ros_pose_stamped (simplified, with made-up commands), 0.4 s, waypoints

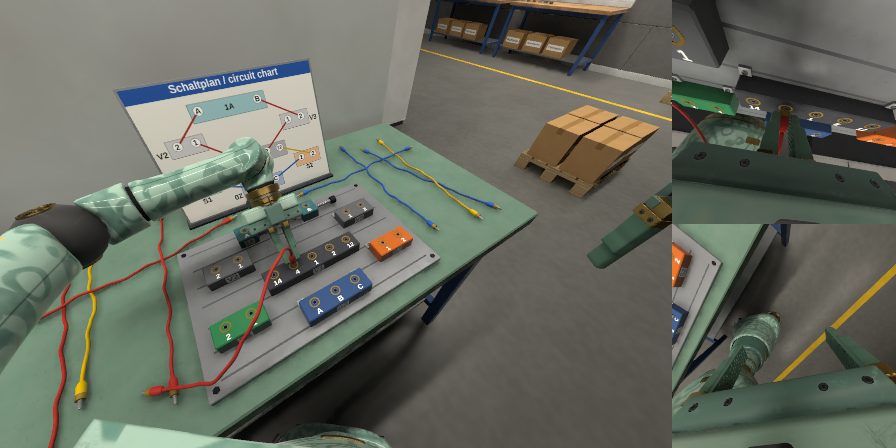R 341 -349 260, 0 0 -100, 0 -100 0, 110. L 432 138 71, -51 -41 -75, 62 -79 1, 13. Base. Head 6 47. Camera 143 8 497, 67 7 -74, 11 -99 0
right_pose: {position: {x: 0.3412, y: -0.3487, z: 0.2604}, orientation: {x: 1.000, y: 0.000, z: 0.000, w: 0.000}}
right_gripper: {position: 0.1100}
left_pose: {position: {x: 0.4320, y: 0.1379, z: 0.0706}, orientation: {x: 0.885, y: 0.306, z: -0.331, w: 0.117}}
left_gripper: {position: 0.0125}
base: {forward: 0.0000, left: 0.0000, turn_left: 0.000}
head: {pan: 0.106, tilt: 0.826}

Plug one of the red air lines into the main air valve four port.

right_pose: {position: {x: 0.3421, y: -0.3487, z: 0.2602}, orientation: {x: 1.000, y: 0.000, z: 0.000, w: 0.000}}
left_pose: {position: {x: 0.4322, y: 0.1376, z: 0.0533}, orientation: {x: 0.887, y: 0.307, z: -0.325, w: 0.114}}
left_gripper: {position: 0.0001}
base: {forward: 0.0000, left: -0.0001, turn_left: 0.000}
